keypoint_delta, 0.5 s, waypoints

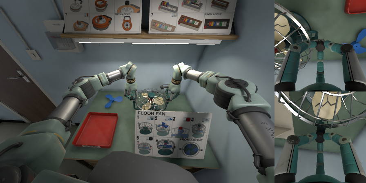R 256 503 499, 0 100 0, 39 0 92, 19, tips 0 -18 145, 14 9 145, -16 9 145. L -43 503 510, 0 100 0, -93 0 -38, 23, tips 0 20 147, 17 -10 146, -17 -9 146. Base. Head 13 41. Camera 1542, 0 66 75, 100 0 0

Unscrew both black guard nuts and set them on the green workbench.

R500498500497500490502501509t500495500i503502500m496502501 L500499500487499493512499506t500507500i508496500m494496500 B500500500 E499500
